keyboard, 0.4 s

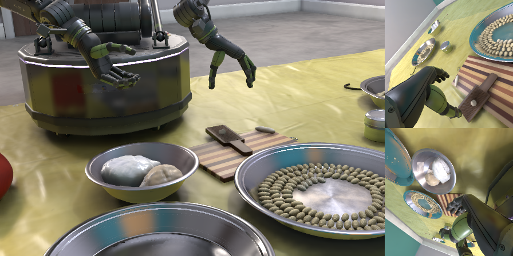R -151 234 1067, 95 3 -31, -3 100 0, 50, tips 15 14 124, 21 79 126, 4 79 125, -13 80 121, -28 82 110. L 94 323 1218, 1 100 0, -100 1 -4, 88, tips 15 5 124, 21 -98 126, 4 -98 125, -12 -98 122, -28 -99 105. Camera 490, -1 35 94, 100 3 0

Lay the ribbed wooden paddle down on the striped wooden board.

esc
